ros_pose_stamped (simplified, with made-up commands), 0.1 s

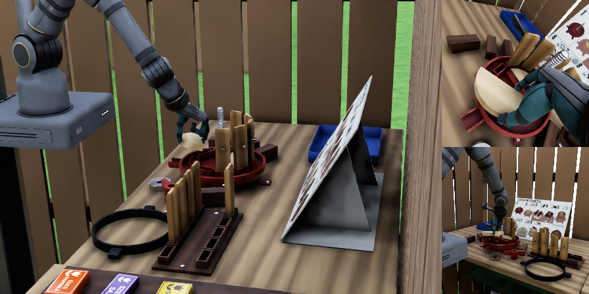R 470 10 117, -22 13 -97, 90 40 -15, 31, tips 11 8 105, 12 66 105, 5 38 53. Base. Camera 984 -1471 670, -27 90 -35, 96 27 -4
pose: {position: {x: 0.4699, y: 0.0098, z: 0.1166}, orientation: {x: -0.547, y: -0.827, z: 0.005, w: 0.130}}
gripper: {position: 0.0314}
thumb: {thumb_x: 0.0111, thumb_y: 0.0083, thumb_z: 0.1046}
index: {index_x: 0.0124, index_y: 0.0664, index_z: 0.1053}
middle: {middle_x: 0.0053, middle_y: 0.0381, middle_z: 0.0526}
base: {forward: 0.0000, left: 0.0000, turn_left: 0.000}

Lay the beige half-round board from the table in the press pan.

pose: {position: {x: 0.4886, y: -0.0076, z: 0.1014}, orientation: {x: -0.624, y: -0.770, z: -0.003, w: 0.134}}
gripper: {position: 0.0164}
thumb: {thumb_x: 0.0127, thumb_y: 0.0263, thumb_z: 0.1026}
index: {index_x: 0.0140, index_y: 0.0497, index_z: 0.1025}
middle: {middle_x: 0.0054, middle_y: 0.0381, middle_z: 0.0525}
base: {forward: 0.0000, left: 0.0001, turn_left: 0.000}
